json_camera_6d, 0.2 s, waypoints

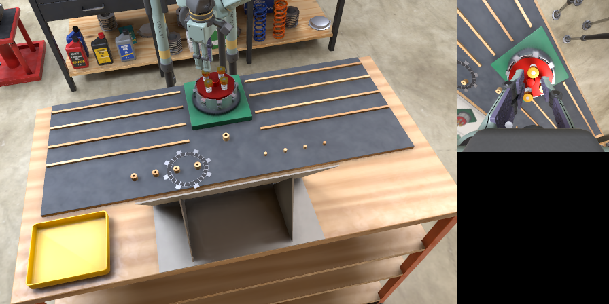R -66 -272 1160, 3 61 79, 38 -74 56, 31. Base. Camera 926, -3 -61 -79
{"arm": {"position": [-0.066, -0.272, 1.160], "rotation": [-0.924, -0.283, 0.256, 0.380, -0.738, 0.557], "gripper": 0.031}, "base": [0.000, 0.000, 0.000]}

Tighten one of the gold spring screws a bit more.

{"arm": {"position": [-0.070, -0.274, 1.162], "rotation": [-0.997, -0.037, 0.068, 0.071, -0.790, 0.608], "gripper": 0.031}, "base": [0.000, 0.000, 0.000]}
